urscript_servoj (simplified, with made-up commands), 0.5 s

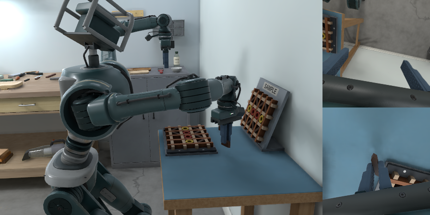R joints 103 20 -103 84 103 -83 -58, 499 -66 59, 0 0 -100, -87 -50 0, 11. L joints 14 129 7 107 133 -98 18, 307 394 281, 0 0 -100, 0 100 0, 110. Torso joints 325. Base. Camera 235 -1035 491, 3 96 -29, 100 -4 -3
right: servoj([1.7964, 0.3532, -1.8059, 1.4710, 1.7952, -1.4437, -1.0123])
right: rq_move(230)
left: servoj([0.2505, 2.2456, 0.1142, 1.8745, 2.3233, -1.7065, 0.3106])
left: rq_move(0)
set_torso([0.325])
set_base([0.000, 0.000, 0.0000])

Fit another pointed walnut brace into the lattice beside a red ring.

right: servoj([1.8827, 0.3172, -1.8043, 1.5900, 1.8731, -1.4614, -0.5050])
right: rq_move(255)
left: servoj([0.2511, 2.2447, 0.1131, 1.8765, 2.3223, -1.7052, 0.3116])
